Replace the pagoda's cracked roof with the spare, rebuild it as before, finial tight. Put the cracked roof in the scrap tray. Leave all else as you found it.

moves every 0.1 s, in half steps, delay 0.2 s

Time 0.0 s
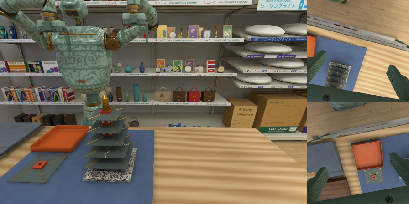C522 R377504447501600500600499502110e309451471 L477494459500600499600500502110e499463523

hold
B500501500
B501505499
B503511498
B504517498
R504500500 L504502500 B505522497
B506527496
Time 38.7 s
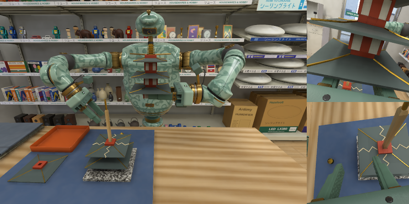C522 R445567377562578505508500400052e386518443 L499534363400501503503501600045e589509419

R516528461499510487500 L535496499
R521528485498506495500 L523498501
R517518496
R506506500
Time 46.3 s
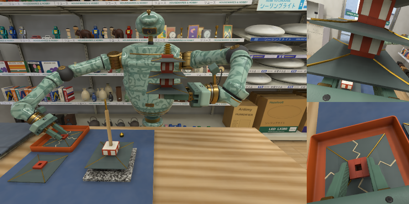C522 R387605405575566498497500400049e369538467 L510534363400500503503501600045e595510422

hold
hold
R495486502
R487470501
R477444497500506500500
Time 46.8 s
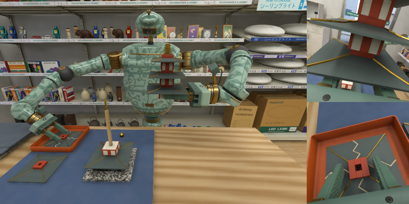C522 R386604405575566498497500400052e369537467 L510534363400500503503501600045e595510422

R473428491500514500500
R486432477499536502500
R504448460501558503500
R519458445500580500500
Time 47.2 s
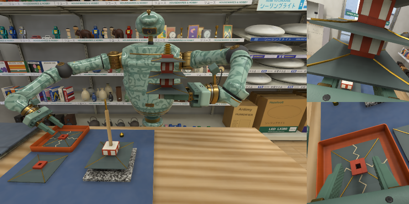C522 R382593403574567492490500401052e367533470 L510534363400500503503501600045e595510422

R523462436500592500500
R520474441498586499500
R516484452498572499500
R513494458500564500500
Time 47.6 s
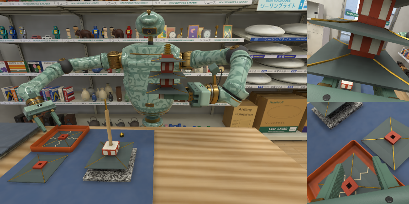C522 R385585392558568455438501421052e361529484 L510534363400500503503501600045e595510422

R511500463498558499500e499484497
R512506466497552501500e502484486
R511508470497546501500e504496480
R510510472500546500500e506508474
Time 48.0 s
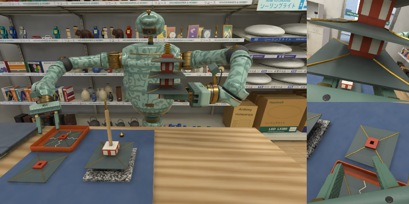C522 R388585382530567433409500459052e360525487 L510534363400501503503501600045e595510422

R507516468500548500500
R505528461500552500500
R505534461498548499500
R503534471497530501500
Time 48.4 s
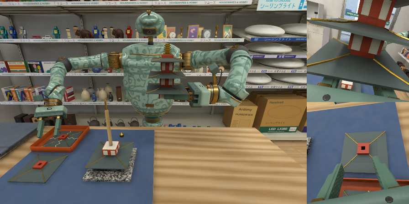C522 R389588376510567427401500486052e361527482 L509534363400501503503501600045e595510422

R501524483499512502500
R498514495
R500504500
hold
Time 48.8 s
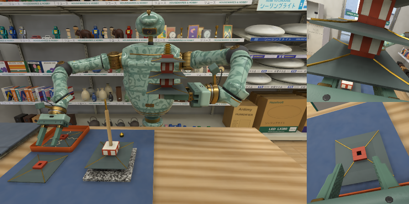C522 R390594371497567426400500504052e364532474 L509534363400501503503501600045e595510422

hold
R499508493
R497520481
R497532466
R498538458
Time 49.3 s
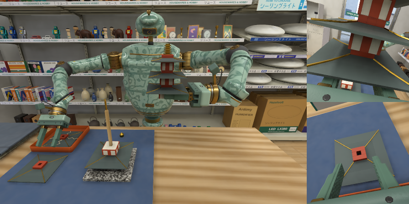C522 R390595370497567426400500505052e365532473 L510534363400500503503501600045e595510422

R497538460
R498532464
R499524476
R500514485
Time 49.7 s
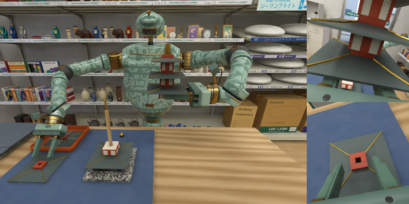C522 R389602362497567426400500504052e369537466 L510534363400501503503501600045e595510422

R500506494
R501500498
hold
R499498502498502499460
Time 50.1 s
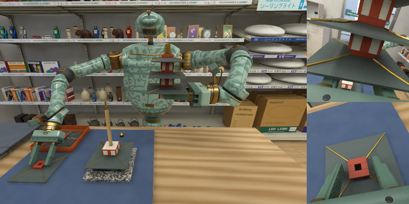C522 R389606358497567426400500504052e372539462 L510534363400500503503501600045e595510422

R499498502498500499460
R499498502500500500463
hold
hold
